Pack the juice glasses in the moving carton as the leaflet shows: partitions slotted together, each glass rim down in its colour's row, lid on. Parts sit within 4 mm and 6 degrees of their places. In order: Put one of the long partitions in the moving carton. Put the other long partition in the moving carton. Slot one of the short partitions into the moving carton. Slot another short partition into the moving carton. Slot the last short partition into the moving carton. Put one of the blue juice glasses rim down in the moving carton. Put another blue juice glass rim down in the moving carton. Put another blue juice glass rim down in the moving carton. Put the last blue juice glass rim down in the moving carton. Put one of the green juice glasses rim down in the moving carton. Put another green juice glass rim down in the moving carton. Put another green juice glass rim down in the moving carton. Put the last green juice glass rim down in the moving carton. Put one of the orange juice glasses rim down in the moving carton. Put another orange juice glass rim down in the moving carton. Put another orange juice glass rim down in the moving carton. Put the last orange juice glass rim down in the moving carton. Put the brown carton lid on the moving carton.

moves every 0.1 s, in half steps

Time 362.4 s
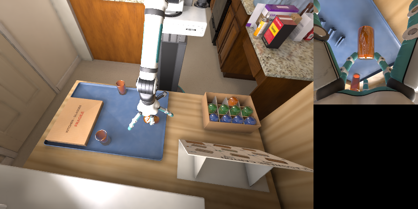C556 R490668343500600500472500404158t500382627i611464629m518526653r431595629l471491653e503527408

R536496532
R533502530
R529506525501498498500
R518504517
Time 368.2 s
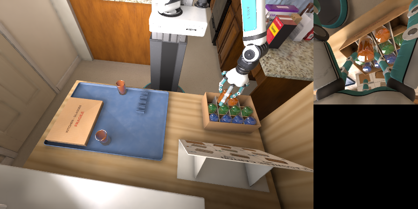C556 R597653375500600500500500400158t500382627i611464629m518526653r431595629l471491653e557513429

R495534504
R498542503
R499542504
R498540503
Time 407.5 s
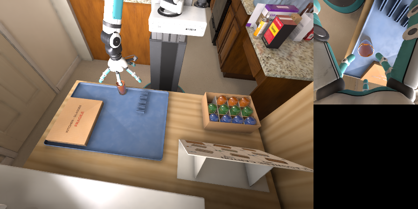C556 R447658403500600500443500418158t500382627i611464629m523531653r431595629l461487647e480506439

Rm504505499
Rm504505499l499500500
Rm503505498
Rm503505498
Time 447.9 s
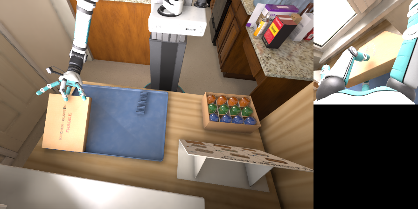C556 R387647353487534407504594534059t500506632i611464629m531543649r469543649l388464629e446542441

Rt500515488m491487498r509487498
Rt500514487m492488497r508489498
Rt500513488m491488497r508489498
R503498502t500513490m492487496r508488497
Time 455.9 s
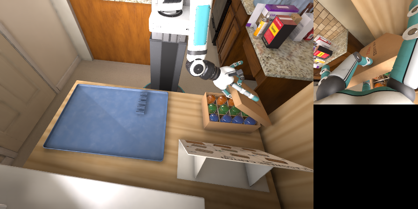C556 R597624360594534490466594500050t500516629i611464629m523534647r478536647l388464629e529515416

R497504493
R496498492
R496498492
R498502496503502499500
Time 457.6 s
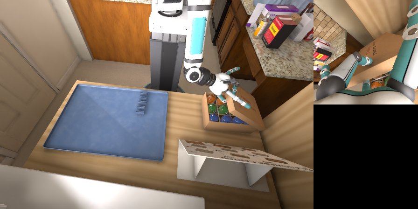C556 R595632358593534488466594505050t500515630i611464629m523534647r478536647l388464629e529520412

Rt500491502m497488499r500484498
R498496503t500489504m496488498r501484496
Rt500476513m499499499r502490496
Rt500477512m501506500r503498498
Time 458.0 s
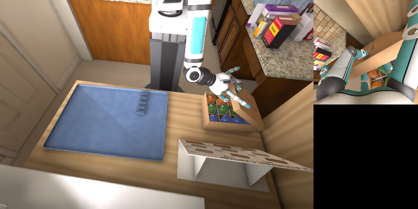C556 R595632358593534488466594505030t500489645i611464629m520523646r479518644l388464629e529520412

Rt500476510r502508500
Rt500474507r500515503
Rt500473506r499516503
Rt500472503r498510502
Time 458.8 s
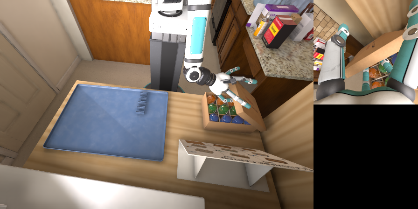C556 R595632358593534488466594505087t500420652i611464629m522530647r478531647l388464629e529520412

R479508505500498500500t500486495m500499500
R461518507500496500500m499499500
R449526507
R448532506498498499500m498499500
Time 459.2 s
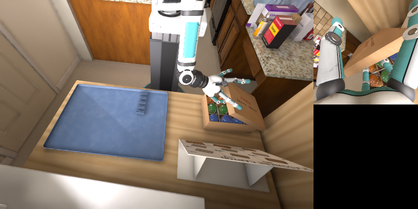C556 R587637359593534490466594504093t500411648i611464629m521529647r478530647l388464629e525523409

R452536506
R457538507
R461538507m500500499
R464536507m501501499
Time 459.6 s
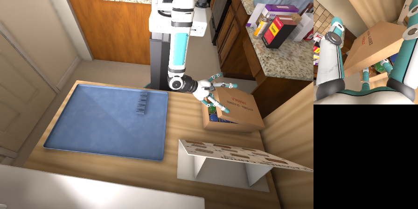C556 R578646360594534490467594504092t500410648i611464629m520529646r478530647l388464629e519529405

R469532506m503501499
R475526505m503501500
R478524504m503501501
R481522504m502500501
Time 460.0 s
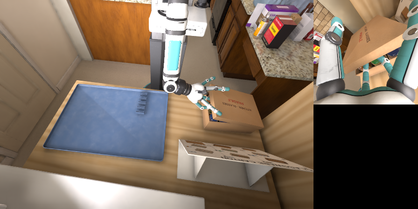C556 R573651361594534490466594504094t500410648i611464629m523531646r478530647l388464629e516535402

R488512504m500499501
Rm498498500
hold
hold
hold
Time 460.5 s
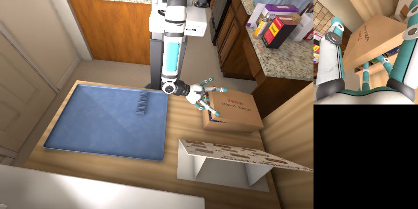C556 R572653361594534490466594504093t500410648i611464629m522530647r478530647l388464629e515536401

Rm498500499
hold
R494502501m497499499
R489510502
R486518503m500499500
R488518504m502500500
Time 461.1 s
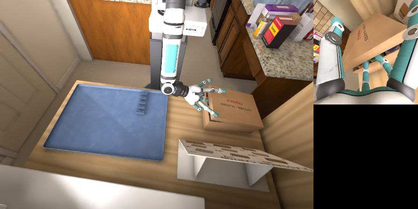C556 R570656361594534490466594504093t500410648i611464629m520530646r478530647l388464629e513538401

R491516503m503500501
R493514503
R494514501m501500500
R496516502m499500500
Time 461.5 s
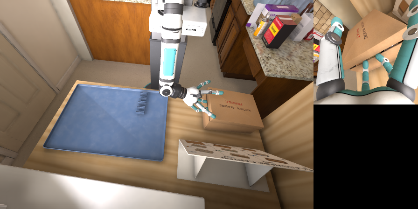C556 R569659361594534490467594504091t500410648i611464629m522528646r479528646l388464629e512541399

R498518503m499503500r500503500
R498522503m498508502r499508502
R501524503m499512503r498514503
R501520503m501504501r498513503
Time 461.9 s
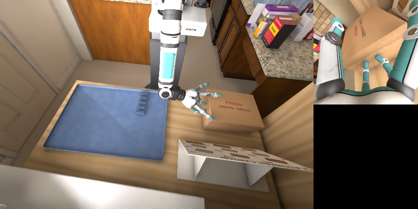C556 R569664361594534490466594504095t500410648i611464629m520533647r479532647l388464629e512545398

R499518502m501498500r497509502
R498516503m501495499r499499500
R488510504m502494499r501492499
R472502505m502494498r502491498
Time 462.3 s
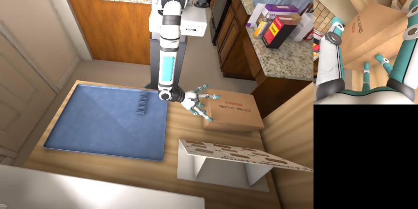C556 R568667361594534490466594504097t500410648i611464629m522530647r477536648l388464629e511548397

R465484505499500504500t500499500m501498500
R471456504501498513500t500497499m499501500
R481432504502498518500m499503501r500498500
R491416503502500523500t500498499r500499500
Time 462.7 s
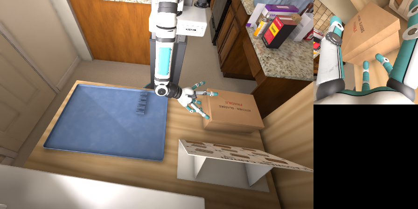C556 R562660362591541491459591504094t500408647i611464629m522528646r478530647l388464629e509537401

R496420502503500521500
R496436502503500517500t500499499
R496462502500500510500
R499482502499498504500
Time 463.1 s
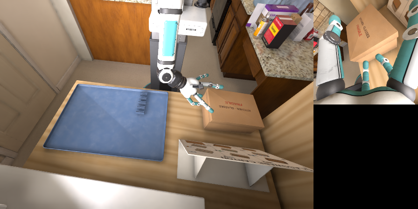C556 R561647362585553491448585506095t500407646i611464629m522529647r478530647l388464629e512521410

Rt500499500
hold
hold
hold
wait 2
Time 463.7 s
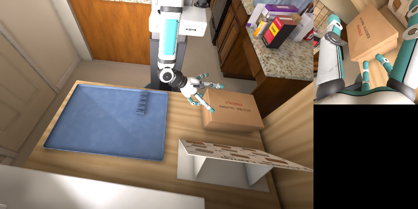C556 R561646362584553491447585505096t500406646i611464629m522529647r478530647l388464629e512521411

R519502501502500511500
R540504498503500521500
R554506495503500528500
R557508495503500531500
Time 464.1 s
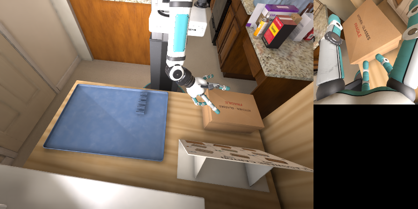C556 R567647361578562492439579507096t500406646i611464629m522529647r478530647l388464629e519518413

R559508494502500533500
R558508496502502533500
R555506497503500531500
R550508498503500528500
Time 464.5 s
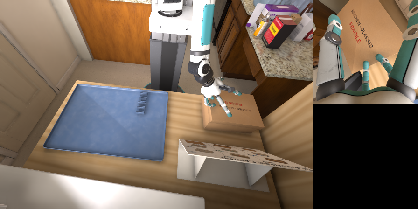C556 R579650360561579494422562509096t500406646i611464629m522530647r478530647l388464629e532514417

R534510496501500520500
R517512500500500510500
R504510501
R498506503
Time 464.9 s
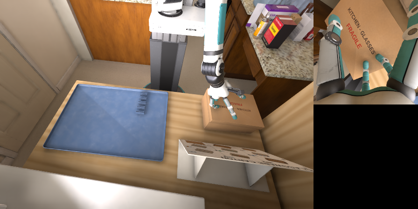C556 R586653359551586495414551509096t500406646i611464629m522530647r478530647l388464629e537516417

R493502503500500500500
R489500505m500502500
R487498505m500504501r500503501
R485498504m500506501r500505501
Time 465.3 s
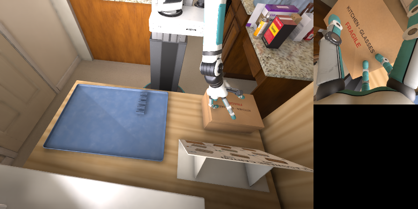C556 R584654359551586495414551509094t500406646i611464629m521528646r479528646l388464629e537515417

R485498504m501507502r499506502
R485498504m502508502r499507502
R489496502
R493494503
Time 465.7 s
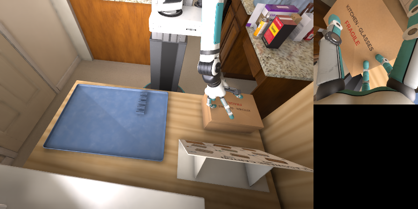C556 R582653359551586495414551509096t500406646i611464629m521531647r479530647l388464629e535515417

R496494502
R498496503
Rm500494499r499495498
Rm500492498r500493497
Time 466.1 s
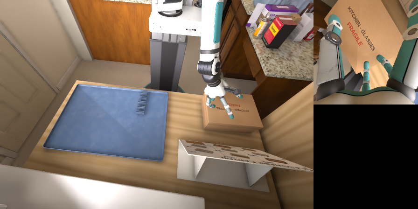C556 R582653359551586495414551509100t500406646i611464629m522534648r478533648l388464629e535514418

Rm499495499r500496499
Rm499500500
R498498503r500501501
R497510505498500492500
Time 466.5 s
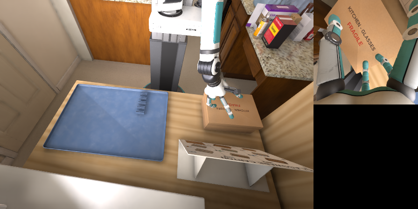C556 R582653359551586495415552509095t500406646i611464629m521529647r478529647l388464629e535514418

R494524506497502486500
R492526504497502486500
R495520504497500491500
R497516505
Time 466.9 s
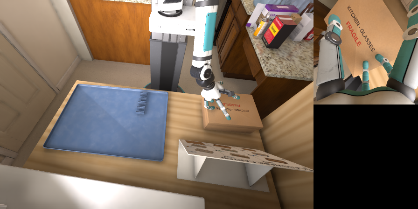C556 R581658360558581493419559509095t500406646i611464629m521529647r478529647l388464629e533518414

R498512503
R498506503
Rm501502500r501503500
Rm501504501r501505501
Rm501507501r501508501
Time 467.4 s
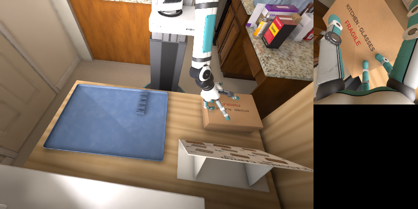C556 R581659360558581493419559508093t500406646i611464629m522528646r479528646l388464629e533520413

R499498502t500508501i472509515m522533501r479533502l528509515
R496476502t500510501i466511517m534549496r466549496l534511517
R491452503t500506500i476508513m539555491r462552492l525508513
R477436506t500497499i494502504m533549483r465552481l506502504
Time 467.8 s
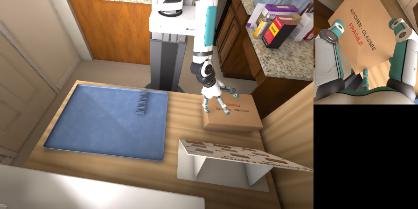C556 R580652360558581493419558508158t500415647i583473646m555575644r447573645l418473646e533515416

R462420506t500494500i503499502m519530483r477535480l498499502
R454412507m498498503r500500502l497499501
R456420509t500499500m489485511r511483512
R464440507t500501500i499500500m488483511r513481513
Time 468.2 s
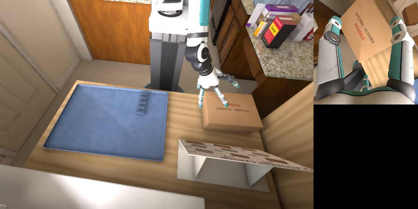C556 R572637361558581493419559508158t500409647i587472647m560583641r439584640l414472647e526505426

R475460505m493490506r508489507
R488478504
Rm499498501
Rr501499500
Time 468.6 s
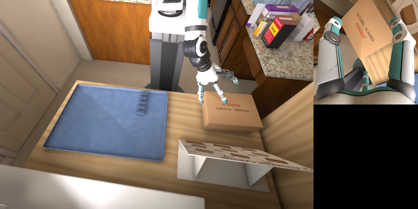C556 R569631361558581493419559508158t500410647i585472647m553573647r447573647l414472647e524502430

hold
hold
hold
hold
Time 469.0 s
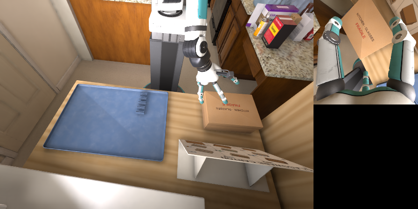C556 R569631361558581493419559508158t500410647i585472647m553573647r447573646l414472647e524502430

hold
hold
hold
hold
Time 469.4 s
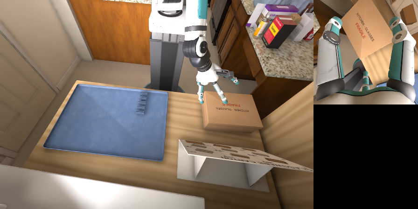C556 R569631361558581493419559508158t500410647i585472647m553573647r447573646l414472647e524502430

done
